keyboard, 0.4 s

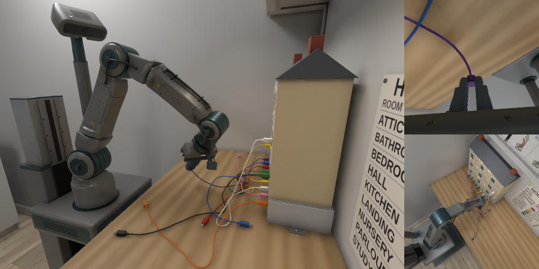R -48 306 679, -36 79 50, -88 -11 -46, 11. Base. Camera 1268, 0 26 96, 100 2 0

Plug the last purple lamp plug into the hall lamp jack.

> d14 r5 w6 i1 e26 l1 x11
